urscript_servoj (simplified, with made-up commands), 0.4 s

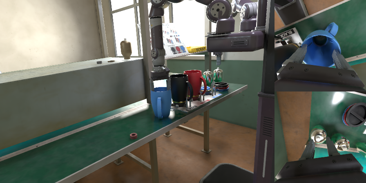R joints 42 66 18 56 0 41 -63, 437 -531 934, -1 1 -100, -35 94 1, 40. L joints 23 47 35 99 -23 0 -30, 347 309 895, -1 0 -100, 50 87 0, 86. Torso joints 868. Base. Camera -418 1100 1197, 75 -61 -25, -64 -76 -9
right: servoj([0.7404, 1.1478, 0.3068, 0.9746, 0.0034, 0.7217, -1.0999])
right: rq_move(147)
left: servoj([0.3998, 0.8146, 0.6036, 1.7259, -0.3932, 0.0043, -0.5280])
left: rq_move(21)
set_torso([0.868])
set_base([0.000, 0.000, 0.0000])

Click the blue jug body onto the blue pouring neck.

left: servoj([0.3996, 0.8122, 0.5496, 1.7814, -0.3898, 0.0050, -0.5314])
left: rq_move(17)
